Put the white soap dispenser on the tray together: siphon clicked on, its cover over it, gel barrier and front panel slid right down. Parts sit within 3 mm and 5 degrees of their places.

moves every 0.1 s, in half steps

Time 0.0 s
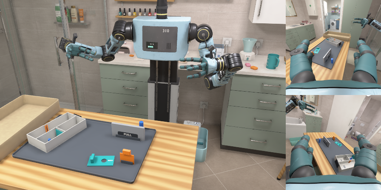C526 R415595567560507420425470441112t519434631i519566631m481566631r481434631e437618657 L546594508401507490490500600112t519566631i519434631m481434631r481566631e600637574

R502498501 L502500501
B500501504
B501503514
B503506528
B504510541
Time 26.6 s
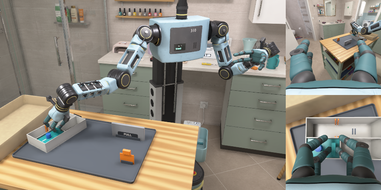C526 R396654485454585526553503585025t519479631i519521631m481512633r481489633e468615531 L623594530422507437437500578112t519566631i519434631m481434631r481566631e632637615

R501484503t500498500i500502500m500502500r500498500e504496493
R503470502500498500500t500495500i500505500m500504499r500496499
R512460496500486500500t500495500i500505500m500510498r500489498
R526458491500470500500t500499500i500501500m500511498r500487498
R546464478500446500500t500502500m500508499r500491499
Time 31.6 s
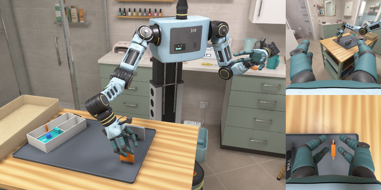C526 R484655443553584485472500404030t519477631i519523631m481516631r481484631e472612526 L623594530422507437437500578112t519566631i519434631m481434631r481566631e632637615

Rm500484498
Rm500489497r500510497
Rm500484494r500515494
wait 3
Rm500486494
hold
hold
R501482503
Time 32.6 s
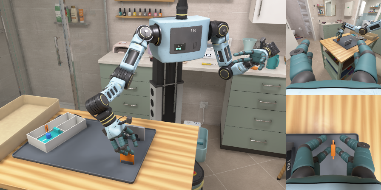C526 R484655443553584485472500404030t519477631i519523631m481511632r481488631e472612526 L623594530422507437437500578112t519566631i519434631m481434631r481566631e632637615

R498464503500502500500
R488438507502512501500
R474424514503526499500
R450424522506550499500
R427434530509572497500
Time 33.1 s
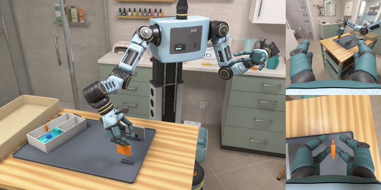C526 R480643444550584479458502409030t519477631i519523631m481511632r481488631e469613529 L623594530422507437437500578112t519566631i519434631m481434631r481566631e632637615

R410450538512586496500
R403462541512592493500
R399472543510592492500
R396480544510592492500
R396484548508592491500
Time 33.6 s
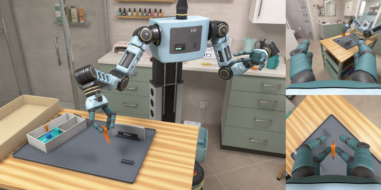C526 R458634452532585457411511456030t519477631i519523631m481511632r481488631e465621540 L623594530422507437437500578112t519566631i519434631m481434631r481566631e632637615

R396488551508592491500
R397490554507592490500
R397494557505592489500
R400496560503592488500
R402498564501592488500
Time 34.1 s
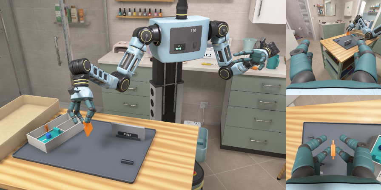C526 R434632463505585447405520524030t519477631i519523631m481511632r481488631e466626547 L623594530422507437437500578112t519566631i519434631m481434631r481566631e632637615

R403498565499592490500
R406500569498592489500
R409504572497592491500
R412506574495594489500
R415508573494594491500
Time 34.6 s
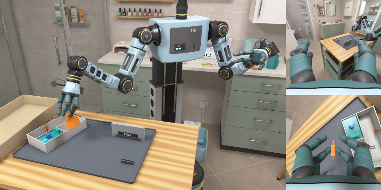C526 R413632478476585452445529578030t519477631i519523631m481511632r481488631e470629550 L623594530422507437437500578112t519566631i519434631m481434631r481566631e632637615

R420508574493596493500e513506499
R424510574492596494500e514504497
R427512574489598495500e513502492
R432516570488596497500e514500486
R438522564488594499500e511498483
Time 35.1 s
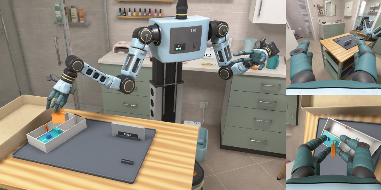C526 R395635494453584472512538592030t519477631i519523631m481511632r481488631e473630548 L623594530422507437437500578112t519566631i519434631m481434631r481566631e632637615

R447526554492582502500
R458526544493568503500e514492476
R473526530496548502500e518492473
R485524519497530501500e518494476
R494516508
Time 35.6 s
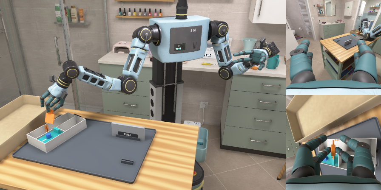C526 R386640504444582493553543574030t519477631i519523631m481511632r481488631e475628544 L623594530422507437437500578112t519566631i519434631m481434631r481566631e632637615

hold
hold
hold
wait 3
R502504501502502501500
R503510499e512498489
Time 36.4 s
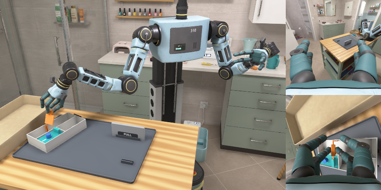C526 R386641504443582494554543572030t519477631i519523631m481511632r481488631e476628543 L623594530422507437437500578112t519566631i519434631m481434631r481566631e632637615

R502512501e516496484
R502512501e517496482
R499508504
R499506504
R498504506500502500500
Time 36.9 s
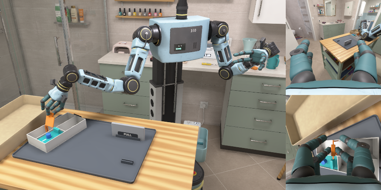C526 R386644504443582495555542572030t519477631i519523631m481511632r481488631e479628540 L623594530422507437437500578112t519566631i519434631m481434631r481566631e632637615

R501502506500504500500
R504502505501506503500
R508500503503508507500e518500491
R511502498507506512500e529500486
R513500494512502515500e530502491
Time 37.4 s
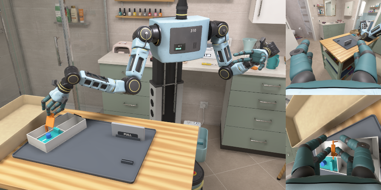C526 R386645504440580499556543571030t519477631i519523631m481511632r481488631e482628539 L623594530422507437437500578112t519566631i519434631m481434631r481566631e632637615

R511500495513496513500
R505498496513492506500
R496496492521490494500
R489494483533492483500
R486494474539496478500
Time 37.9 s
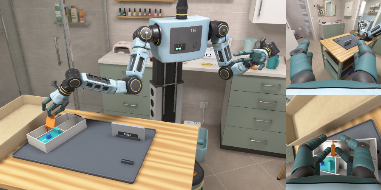C526 R387645502439579507552533579030t519477631i519523631m481511632r481488631e480626538 L623594531422507437437500578112t519566631i519434631m481434631r481566631e632637615

R483494472538500475500
R483496474536502476500
R486496478532500478500
R491496489522500486500
hold
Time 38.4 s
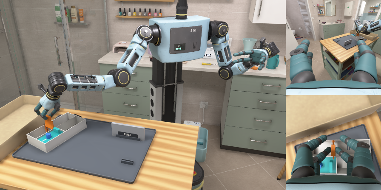C526 R383644497453583530555501583030t519477631i519523631m481511632r481488631e467612529 L623594530422507437437500578112t519566631i519434631m481434631r481566631e632637615

hold
hold
hold
R502498501
hold
hold
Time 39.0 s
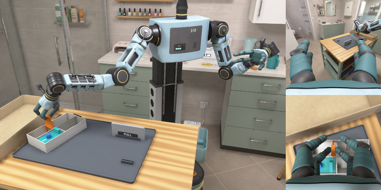C526 R383644496454583530555500584030t519477631i519523631m481511632r481488631e466611529 L623594530422507437437500578112t519566631i519434631m481434631r481566631e632637615

hold
R501504503499498502500
R501512503501498503500
R501520503
R501526503
R502528501
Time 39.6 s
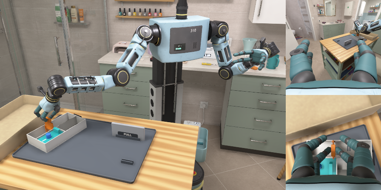C526 R383648497452583530554500584030t519477631i519523631m481511632r481488631e467612530 L623594530422507437437500578112t519566631i519434631m481434631r481566631e632637615

R503528502
R503524502
R501520503
R501514503
R501510503
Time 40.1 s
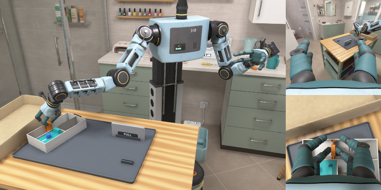C526 R383653496452583530554500584030t519477631i519523631m481511632r481488631e467613530 L623594530422507437437500578112t519566631i519434631m481434631r481566631e632637615

hold
hold
hold
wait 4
Rm500493497r500508497
R502496501m500499500r500501500
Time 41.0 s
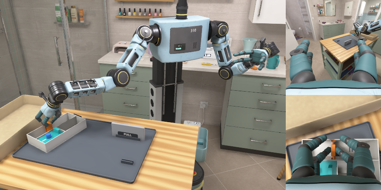C526 R383654497452583530554501584030t519477631i519523631m481511632r481488631e467613530 L623594530422507437437500578112t519566631i519434631m481434631r481566631e632637615

R502484501t500498500i500502500m500502500r500498500
R503470502500498500500t500495500i500505500m500504500r500496500
R513458502500486500500m500511499r500489499
R532454499500468500500t500500501i500501500m500513499r500488499
R555458496500442500500t500502500i500498500m500510499r500491499
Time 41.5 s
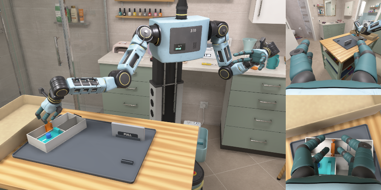C526 R385648496450583526547501588038t519473631i519527631m481521631r481479631e470616531 L623594530422507437437500578112t519566631i519434631m481434631r481566631e632637615

R577466493500420500500i500498500m500505500r500496500e571578552
R589474492500406500500e571580567
R595480491500400500500e562570573
R596486490500398500500e553558572
R596488490500398500500e542546571
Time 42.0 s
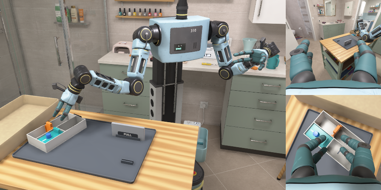C526 R404642493445583489481501598034t519475631i519525631m481526631r481475631e485632544 L623594530422507437437500578112t519566631i519434631m481434631r481566631e632637615

R598492491502398501500e531536569
R599492489503398499500e520526564
R600494490501400498500e512520558
R600496490501400498500e502514552
R599498492501400498500e494510544
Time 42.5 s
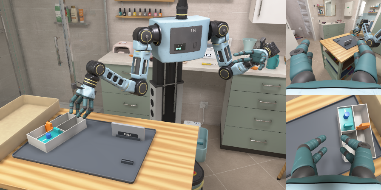C526 R426640490467583455419499558034t519475631i519525631m481526631r481475631e489638558 L623594530422507437437500578112t519566631i519434631m481434631r481566631e632637615

R599498492501398498500e487506534
R599498492499398497500e481502526
R601498493499398497500
R600498495501398498500e455496525
R600500495501398498500e423486540
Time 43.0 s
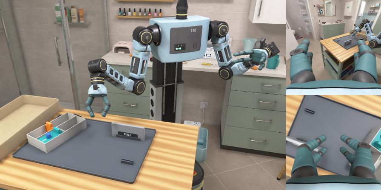C526 R449640487507583445401499485034t519475631i519525631m481526631r481475631e485639565 L623594530422507437437500578112t519566631i519434631m481434631r481566631e632637615

R599502496501398498500e393474549
R599502499501398498500e380458543
R597504502501400498500e376444528
R594504503501406498500e385434507
R583506502502418497500e416444485
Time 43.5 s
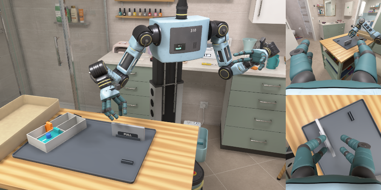C526 R472641487541584466438498421034t519475631i519525631m481526631r481475631e460630573 L623594530422507437437500578112t519566631i519434631m481434631r481566631e632637615

R568506502502430497500e441454473
R547506502501450496500e461466476
R531506504499466497500e472474484
Re484484492
R507500504500492500500
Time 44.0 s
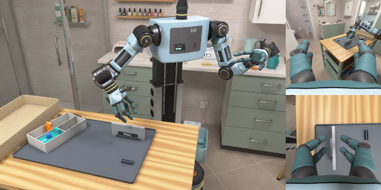C526 R482642487552584484471500404034t519475631i519525631m481526631r481475631e451622568 L623594530422507437437500578112t519566631i519434631m481434631r481566631e632637615

hold
hold
hold
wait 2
R500512500
R501526498
